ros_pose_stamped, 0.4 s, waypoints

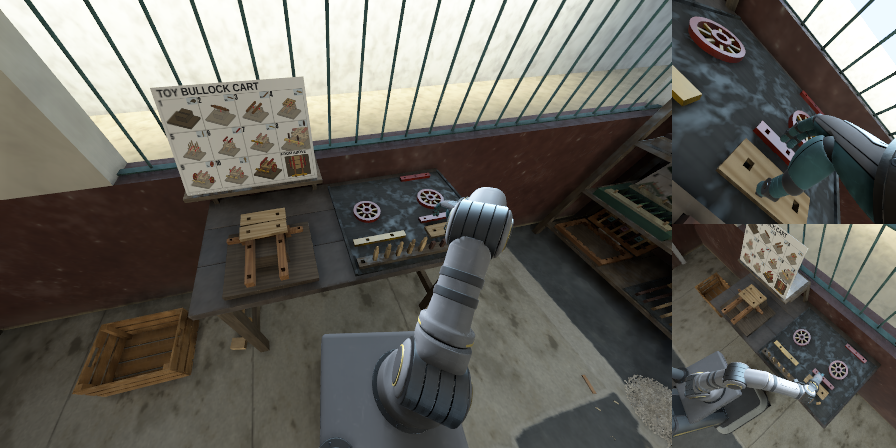R 559 -252 822, 0 1 -100, 98 20 0, 60, tips 13 3 105, 18 75 105, 3 76 105. Base. Camera 17 156 1448, 65 -2 -76, -3 -100 0
pose: {position: {x: 0.5588, y: -0.2515, z: 0.8218}, orientation: {x: -0.631, y: -0.776, z: -0.002, w: 0.005}}
gripper: {position: 0.0596}
thumb: {thumb_x: 0.0129, thumb_y: 0.0033, thumb_z: 0.1048}
index: {index_x: 0.0176, index_y: 0.0753, index_z: 0.1054}
middle: {middle_x: 0.0032, middle_y: 0.0757, middle_z: 0.1052}
base: {forward: 0.0000, left: 0.0000, turn_left: 0.000}

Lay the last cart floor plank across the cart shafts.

pose: {position: {x: 0.5542, y: -0.2829, z: 0.8074}, orientation: {x: -0.632, y: -0.775, z: -0.002, w: 0.002}}
gripper: {position: 0.0595}
thumb: {thumb_x: 0.0130, thumb_y: 0.0031, thumb_z: 0.1047}
index: {index_x: 0.0176, index_y: 0.0755, index_z: 0.1054}
middle: {middle_x: 0.0033, middle_y: 0.0759, middle_z: 0.1057}
base: {forward: 0.0000, left: 0.0001, turn_left: 0.000}
